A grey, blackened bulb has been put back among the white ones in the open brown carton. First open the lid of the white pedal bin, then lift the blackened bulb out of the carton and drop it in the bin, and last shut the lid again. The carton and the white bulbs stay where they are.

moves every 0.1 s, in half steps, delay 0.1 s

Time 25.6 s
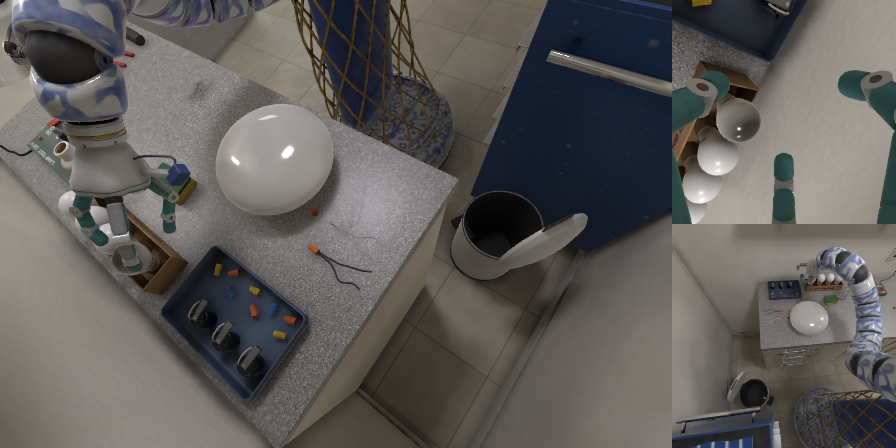C566 R399596293474580446453441434087t500448647i545526647m455526646e413569390

R426518537523516505500
R454512522516510504500
R476508513
Re505516483
R499500504501502501500
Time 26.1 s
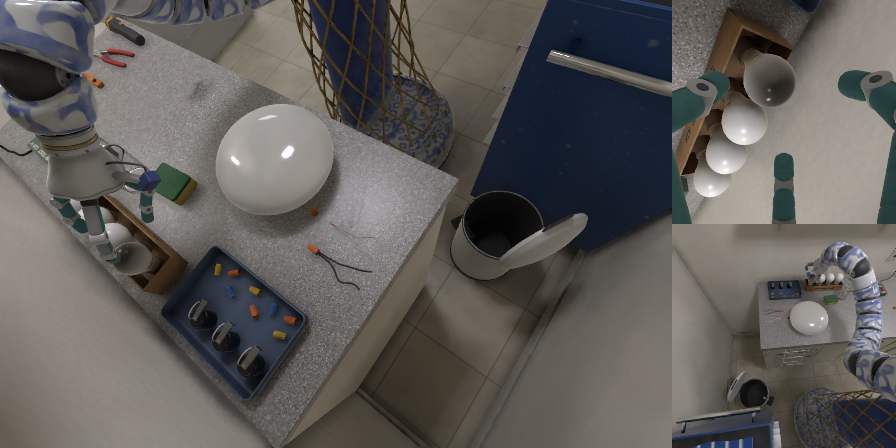C566 R388599298469585457450447432087t500448647i545526647m455526646e412568388

hold
hold
hold
R494510497
R484526493
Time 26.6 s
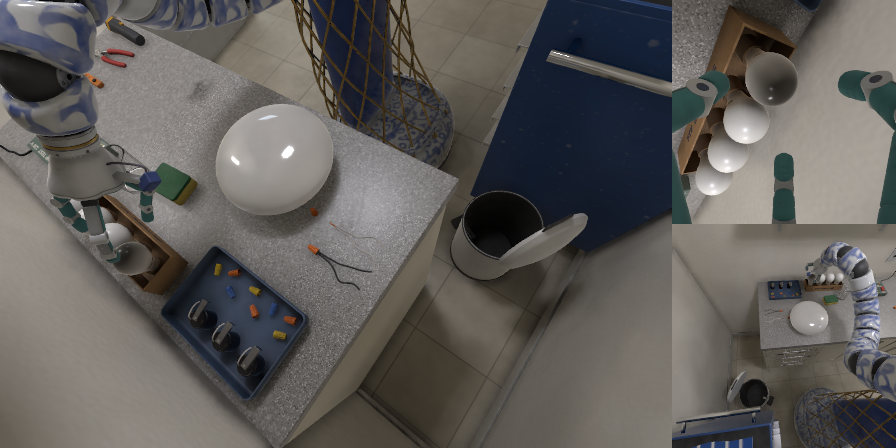C566 R388599298469585457450447432087t500448647i545526647m455526646e413569387

R473542488
R467552485
R470552485
R473548485
R479540485
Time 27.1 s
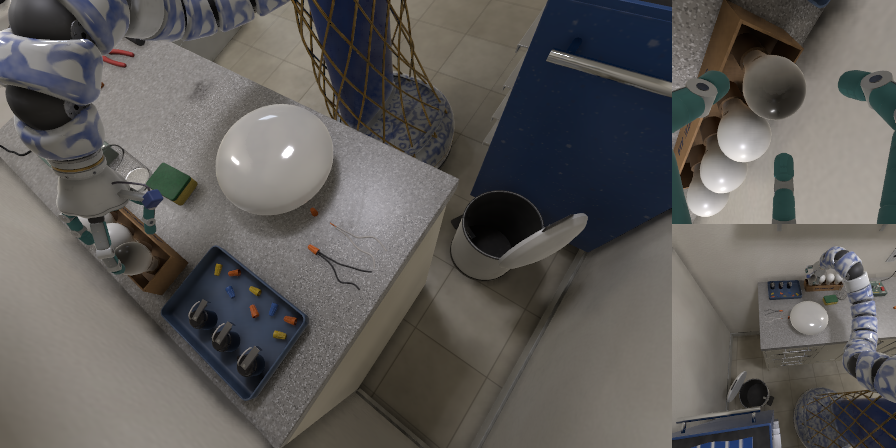C566 R382610295469585457449447432087t500448647i545526647m455526646e414575385

R484536482
R486536483
R488534486t500501500i499500500m501499500
R493524490t500505500i494497500m506497500
R499512496i496498500m504498500
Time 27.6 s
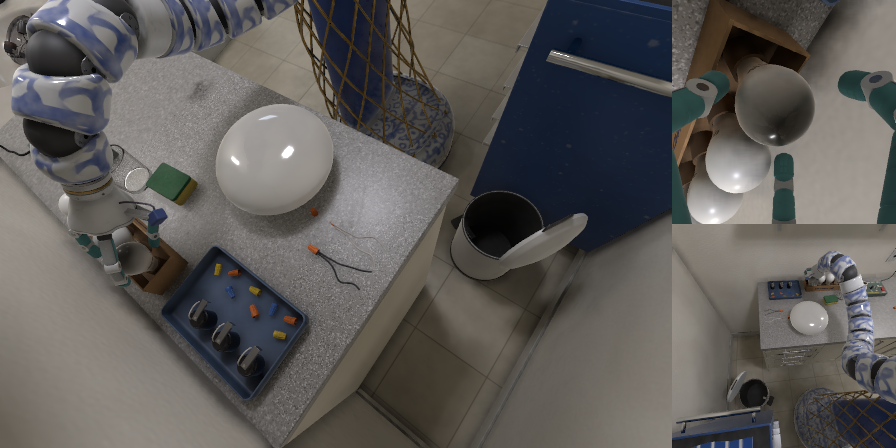C566 R380616292469585457449447432084t500450647i543525647m457525646e416578383

R503506503i496498500m504498500
Rt500504500i497498500m503498500
R504502507i496497500m504498500
R506502506t500504500i496498500m504498500
R507502507i496498500m504498500
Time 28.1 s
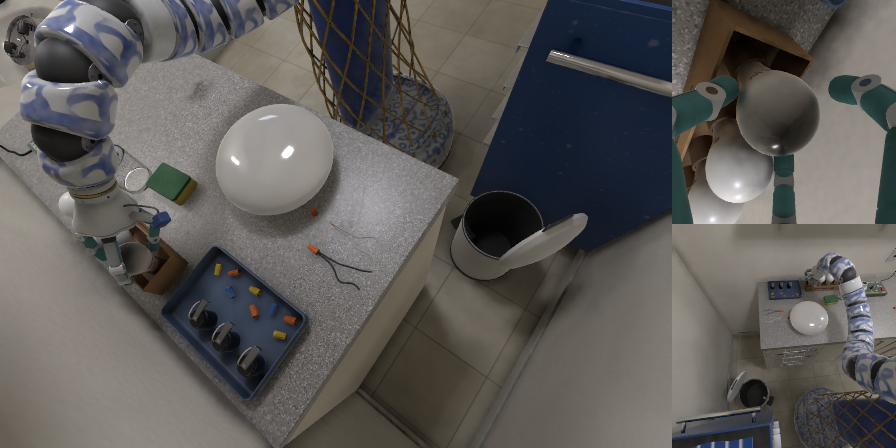C566 R380617292469585457450447432071t500456647i537522647m463522646e416579384

R506502506t500507499i492495498m508495499
Rt500502500i497498500m502498500e503512497
Ri502501500m498501500
hold
Rt500505500i496498500m504498500
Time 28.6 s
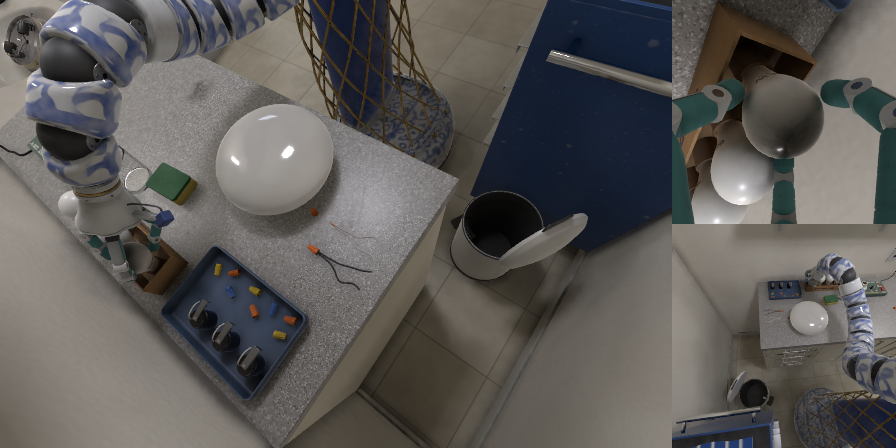C566 R381617292469585457450447432065t500459647i535520646m465520646e416581384

R500498503t500505500i496498500m504498500
Rt500505500i496498500m504498500
Rt500501500i499500500m500499500
Rt500504499i495497499m505497499
Rt500507498i490494498m509494498
R501496501t500509498i488493497m511493497
R501482501t500509498
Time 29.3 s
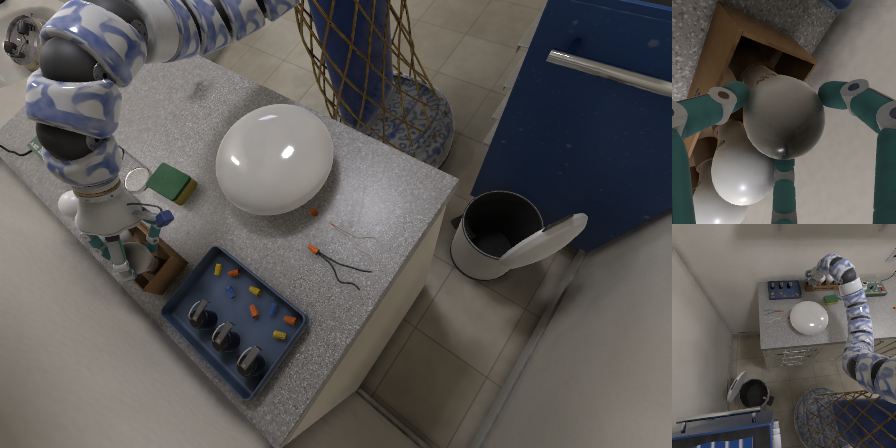C566 R381617293469585457450447432056t500464647i531518646m469518646e416581384

R501468501i490494497
R501452501m511494497
R501444501
R501434501
R500428503
